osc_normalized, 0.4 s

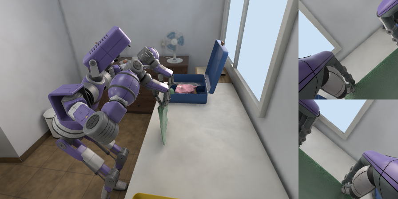R 500 -92 259, 10 0 -99, 98 15 10, 0, tips 16 37 125, 22 50 126, 4 49 125, -13 48 122. L 497 73 259, 10 0 -99, -99 12 -10, 0, tips 17 -39 124, 23 -53 127, 4 -40 121, -13 -47 122. Base. Camera 631 -801 690, -24 84 -49, 97 23 -7

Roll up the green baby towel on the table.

[0.196, 0.003, -0.209, 0.000, 0.000, 0.000, 1.00, 0.000, 0.000, 0.000, 0.000, 0.000, 0.000, 0.000, 0.000, 0.000, 0.000, 0.000, 0.000, 0.194, 0.008, -0.207, 0.011, 0.006, -0.012, 1.00, 0.000, 0.000, 0.000, 0.000, 0.000, 0.000, 0.000, 0.000, 0.000, 0.000, 0.000, 0.000, 0.000, 0.000, 0.000]
